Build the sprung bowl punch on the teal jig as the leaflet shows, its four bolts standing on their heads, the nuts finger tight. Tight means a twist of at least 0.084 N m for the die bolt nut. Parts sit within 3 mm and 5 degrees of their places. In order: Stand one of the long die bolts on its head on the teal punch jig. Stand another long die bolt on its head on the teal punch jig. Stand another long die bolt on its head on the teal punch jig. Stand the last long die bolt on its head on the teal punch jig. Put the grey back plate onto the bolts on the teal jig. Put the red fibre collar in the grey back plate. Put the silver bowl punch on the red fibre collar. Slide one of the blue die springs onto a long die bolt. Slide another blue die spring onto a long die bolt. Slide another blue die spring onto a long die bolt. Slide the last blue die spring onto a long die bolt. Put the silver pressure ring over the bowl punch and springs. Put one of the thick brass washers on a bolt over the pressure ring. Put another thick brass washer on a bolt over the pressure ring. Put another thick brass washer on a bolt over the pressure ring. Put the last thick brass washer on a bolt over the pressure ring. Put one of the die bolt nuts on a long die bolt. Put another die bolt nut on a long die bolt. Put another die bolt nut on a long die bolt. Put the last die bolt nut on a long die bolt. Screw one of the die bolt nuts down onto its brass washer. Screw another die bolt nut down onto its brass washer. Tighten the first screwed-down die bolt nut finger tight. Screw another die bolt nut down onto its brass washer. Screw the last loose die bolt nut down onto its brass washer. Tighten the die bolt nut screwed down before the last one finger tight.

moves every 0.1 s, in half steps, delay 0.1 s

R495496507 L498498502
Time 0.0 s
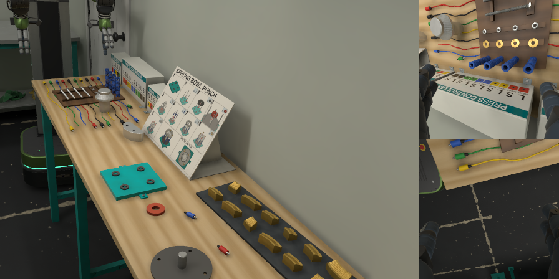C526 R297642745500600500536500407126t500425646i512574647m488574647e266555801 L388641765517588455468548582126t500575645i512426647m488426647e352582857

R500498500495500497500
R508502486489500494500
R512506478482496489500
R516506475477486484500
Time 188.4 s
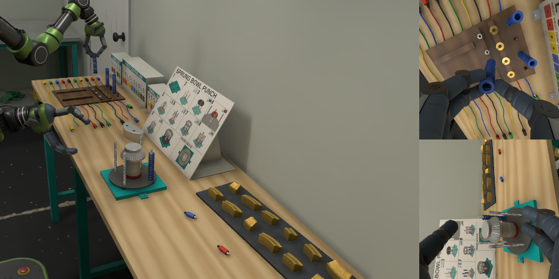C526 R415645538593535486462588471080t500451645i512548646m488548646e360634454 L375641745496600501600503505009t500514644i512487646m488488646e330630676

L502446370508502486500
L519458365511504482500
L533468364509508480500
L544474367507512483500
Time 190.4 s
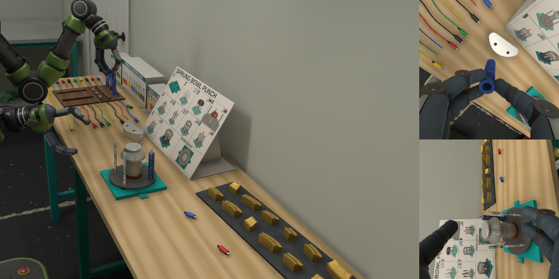C526 R415645537593535486462588471080t500451645i512548646m488548646e360634454 L420628637512599501590489457009t500514644i512487646m488488646e350645629

L568500377502522512500
L566498377502524514500
L566500377503524516500
L566500377503524516500
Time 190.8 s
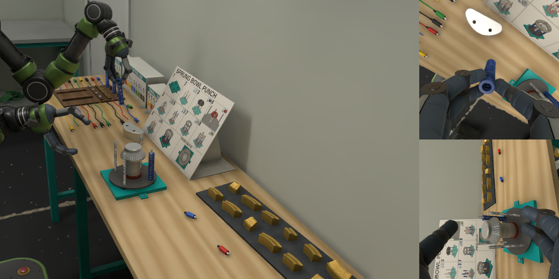C526 R415645537593535486462588471080t500451645i512548646m488548646e360634454 L432628616504600501584497445009t500514644i512487646m488488646e361639619

L568500379504524511500t500487495i500513494
L566500379504524510500
L566500379503522506500
L564500379500522502500
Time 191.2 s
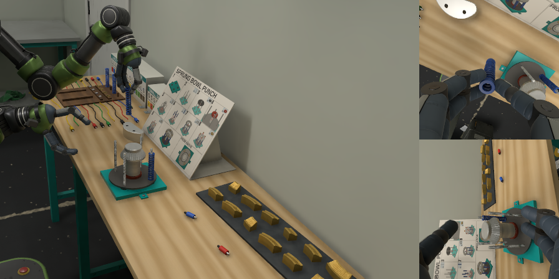C526 R415645537593535486462588471080t500451645i512548646m488548646e360634454 L444629595497600504575505434009t500514645i512488646m488488646e370631609

L563502382500524500500
L558504391498524498500
L544514415498520498500
L529522446497514496500
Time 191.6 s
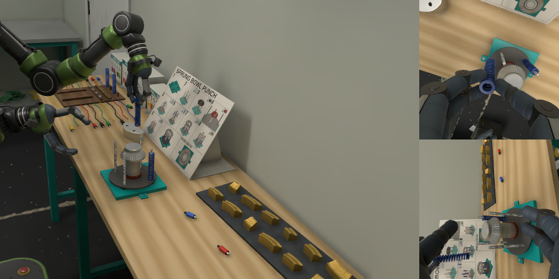C526 R415645537593535486462588471080t500451645i512548646m488548646e360635454 L455630576496600504566506425009t500514645i512488646m488488646e376623600

L512520476
L503510493500502498500
hold
hold
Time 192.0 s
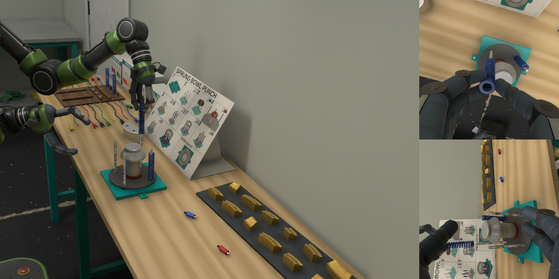C526 R415645537593535486462588471080t500451645i512548646m488548646e360635455 L457632572497600504563505423009t500514645i512488646m488488646e376623599

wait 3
L496498503
L495498505
hold
hold
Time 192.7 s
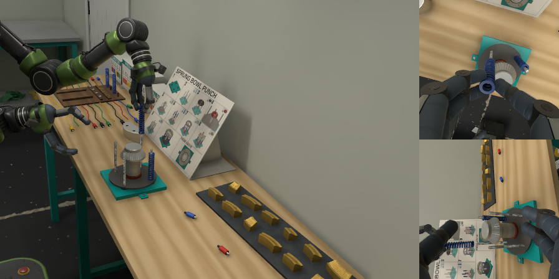C526 R415645537593535486462588471080t500451645i512548646m488548646e360635454 L456632573497600504563505423009t500514645i512488646m488488646e376623599

hold
L496508501
L496518503498500502500
L496524503
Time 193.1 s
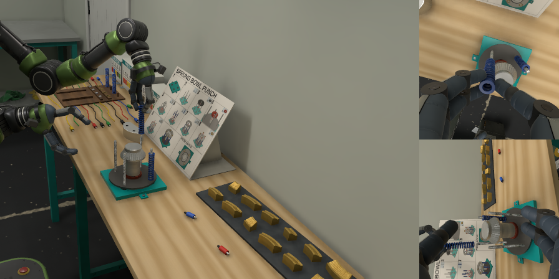C526 R415645537593535486462588471080t500451645i512548646m488548646e360635454 L456634573497600504563505423009t500514645i512488646m488488646e375624599

L498522502
L498520500
L498516500
L496510501
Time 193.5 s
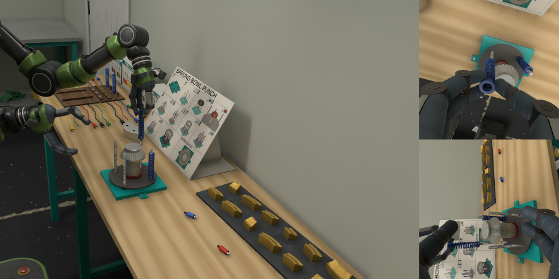C526 R415645537593535486462588471080t500451645i512548646m488548646e360635454 L456638573496600503563505423009t500514645i512488646m488488646e374625600

hold
hold
hold
L498516500
L498536500
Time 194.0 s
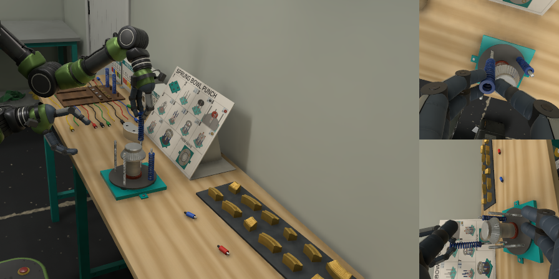C526 R415645537593535486462588471080t500451645i512548646m488548646e360635454 L456639573496600503563505423009t500514645i512488646m488488646e374626600

L498556500
L496566501
L496570501
L496574501
